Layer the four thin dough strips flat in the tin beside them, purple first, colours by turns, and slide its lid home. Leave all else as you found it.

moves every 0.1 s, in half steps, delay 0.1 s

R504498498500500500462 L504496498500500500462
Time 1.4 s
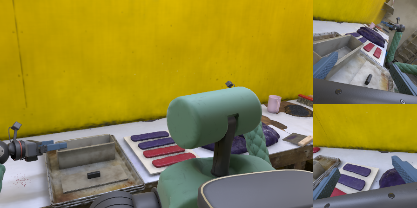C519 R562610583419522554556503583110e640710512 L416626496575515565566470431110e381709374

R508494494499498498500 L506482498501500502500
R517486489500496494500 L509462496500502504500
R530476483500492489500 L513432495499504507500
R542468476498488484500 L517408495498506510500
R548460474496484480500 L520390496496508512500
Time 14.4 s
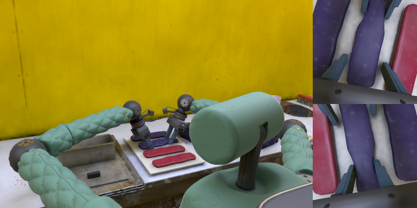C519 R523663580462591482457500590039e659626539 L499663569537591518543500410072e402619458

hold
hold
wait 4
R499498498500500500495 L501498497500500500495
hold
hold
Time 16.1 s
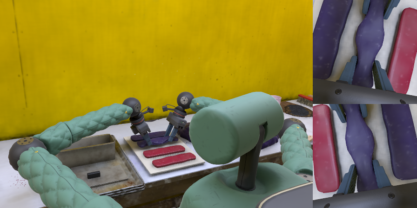C519 R522658580463591483457500590033e658624539 L498658569537591518543500410032e402617457

R461406479 L461406479
R451404477e444460517 L453404474
R439418467 L439416467e477474471
R427436459 L427436461e468480459
R415460451 L414458454500502500500
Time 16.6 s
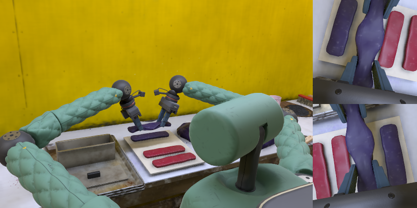C519 R510636574463591483457500590032e649614542 L486636562537591518543500410032e397608450

R409480447499500498500 L409482449
R404492447501502497500 L404494447
R404496447 L406496446
R405498444 L405498444499502503500e461510438
R407498443 L408498445
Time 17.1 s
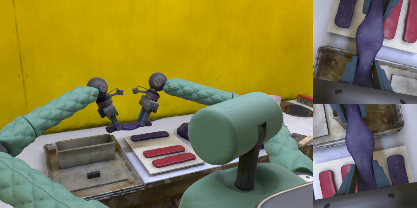C519 R486633561464592483458500591032e629609546 L462633550537591517542500409032e384608433

R408498445 L406496446
R409498447500502500500 L407498448498500501500
R408498445e402490499 L407500448
R408498445502502499500 L409500447499502503500
R414496449 L416498448
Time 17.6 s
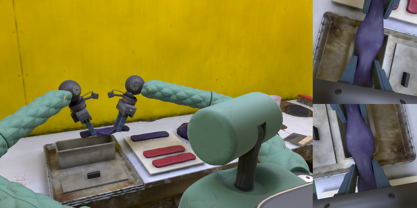C519 R460633546465592484459500591032e606607547 L436633536536592516541500409032e374610413

R422500452 L423498454e483512453
R439498462500500500500 L440496464e488508466
R462498477 L462496477e495504483
R482496488 L482498488
hold
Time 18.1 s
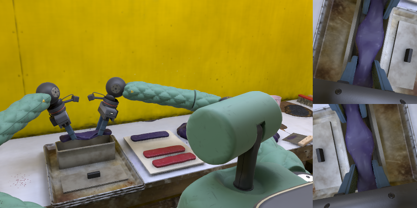C519 R444634537466593485459500591032e588604545 L419634526535592516541500409032e369611399

hold
hold
hold
hold
R504498500 L504496498
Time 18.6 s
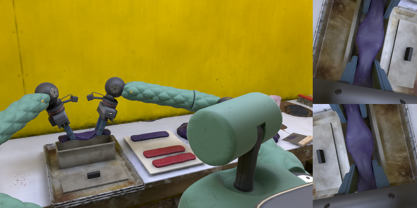C519 R443633537465593485459500591032e587604545 L419634526535592516541500409032e369611398

R506498500 L506496500
R506496500
L506494500
hold
hold
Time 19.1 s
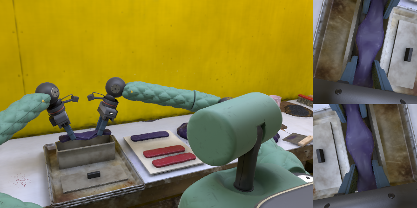C519 R444634537465592485459500591032e588604545 L420633526535592516541500409032e369611398

L502496499
R504504498501500497500 L502504499499500503500
R504522498504500494500 L504522498497500508500
R503540497503500492500 L503540497496500510500
R503552497503500492500 L503552497495500509500
R503556497502500495500 L502554499498500505500
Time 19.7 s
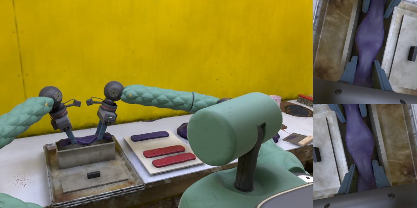C519 R444640537469594486459500591032e586605545 L420640526530594514541500409032e369612399

R503556497 L504556498499500503500
R504554498 L504554498
R504546500502500499500 L504546498e502516510
R502536499 L502536499501500502500e502516510
R502522499500500500500 L501522497501500502500e503514512
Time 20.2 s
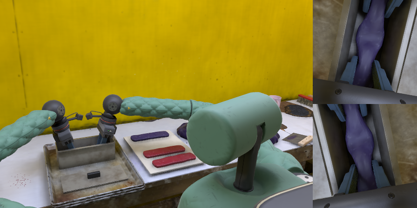C519 R444655537472595488459500591032e586612545 L420655526529595513541500409032e369617398

R504514498500500500510 L503514497500500500510
L502504499
R502498499500500500500
hold
hold
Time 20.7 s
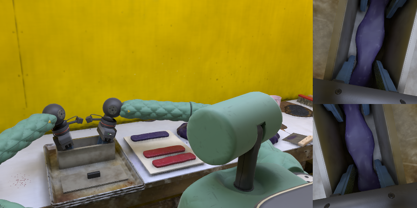C519 R444658537472595488459500591042e586613546 L420658526529595513541500409042e368618398

hold
R504476498 L504476498
R504452498 L504452498
R501422497 L504422498
R504404498 L506404500
R522404506499500503500 L520404507e512468534
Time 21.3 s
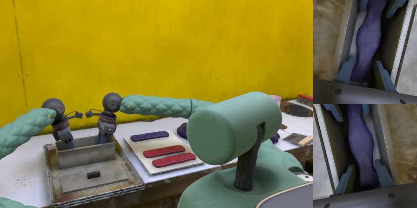C519 R444649537472595487459500591042e586609545 L420649526529595513541500409042e369616399

R544416518497500503530 L541416515501500497530e516468543
R572444528496500506500e561490507 L566444524502500495500
R594472533497500508500e584508510 L584470530503500492500
R605486530497502508500 L595488526503502492500
R605496519 L596496517502502495500
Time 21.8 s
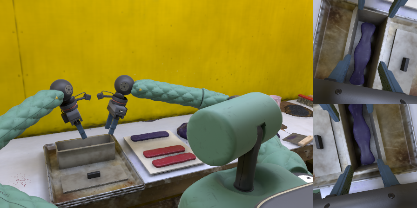C519 R457632542468594486459500591063e600603546 L432632531532594514541500409069e372609408

R605498513499502503500 L598500511503502497500
R609500511499500503500 L599500509503502497500e522502554
R611502512498500505500 L602500510502502495500e525500555
R607504512497502503500 L598502511
R608506514497502503500e593522485 L598508511500502496500
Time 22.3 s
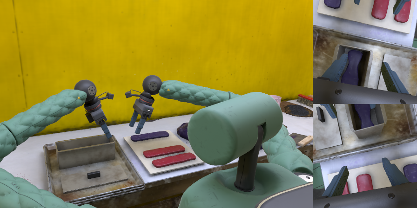C519 R485632546464592485460499592072e628608546 L457632534536592515539500408072e377608419

R604508515 L594510513
R605520519 L595520515501500497500
R601534523498502501500 L593530520502500499500
R590542530 L582542526
R585550532501500497500e565528475 L577550529
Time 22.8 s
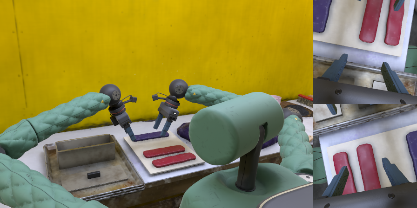C519 R513637551461591484462500592072e655614540 L482637539538591515538500408072e384609433

R578554532e557526476 L570554527500500500500e540522561
R572550528501500497500e549524477 L565552525499500503500
R557538522501500497500e537522485 L550538521
R538528513e518522492 L533528512
R515510505e501510497 L513508505
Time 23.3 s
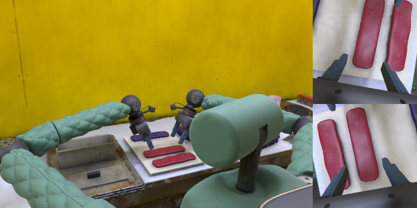C519 R533651560463592485462500592072e672620533 L500651546536592514538499408072e394613447

Re495510504
hold
hold
R501498497
hold
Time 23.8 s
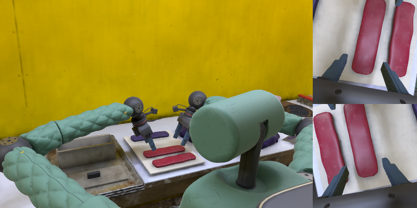C519 R535653561463592485462500592072e674621532 L502653547537592515538500408072e395612449

R497496499 L498496496
R497496497 L496496495
R497496497
hold
hold
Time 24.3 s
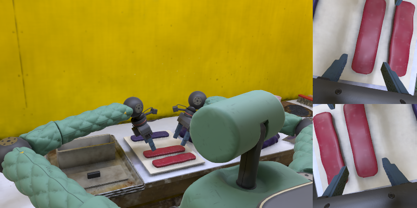C519 R535653561463592485462500592072e674621532 L502653547537592515538500408072e394612448

hold
R491514493 L506514500
R485532489500498500500 L513532501
R483540490 L518542501500498500500
R483538490500498500500 L516538502
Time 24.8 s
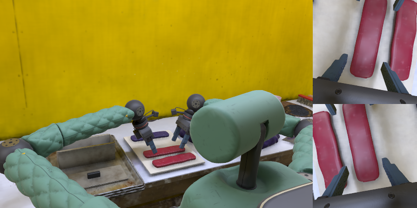C519 R533657560463592484461500592072e673622532 L504657548537592515538500408072e395614449

R487526490 L511526500
R493514494 L506516500
R497504497
hold
hold
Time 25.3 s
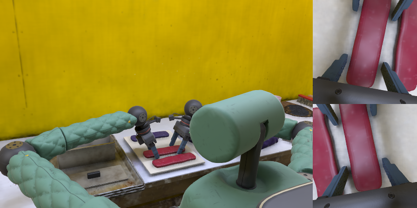C519 R530663559463592484461500592072e671625533 L506663548536592515539500408072e396618451

R501498497500500500466 L499496498500500500466
hold
R499496498
hold
L498498496
hold
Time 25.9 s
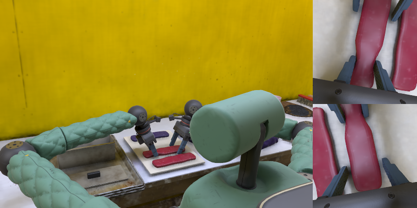C519 R530663559463592484461500592072e671625533 L506663548536592515539500408039e396617451

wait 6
R498498496
hold
R498498496
hold
hold
R498498496500500500496 L499498498502500499496
hold
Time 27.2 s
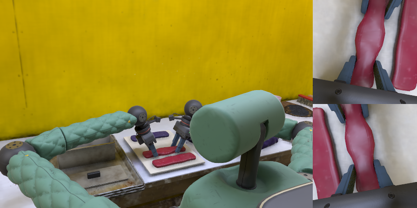C519 R530663559463592484461500592038e671625533 L506663548536592515539500408038e396618451

hold
hold
R499498498
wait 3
R498480496502500499500 L498480496
R494458496502500499496 L496458495500500500496
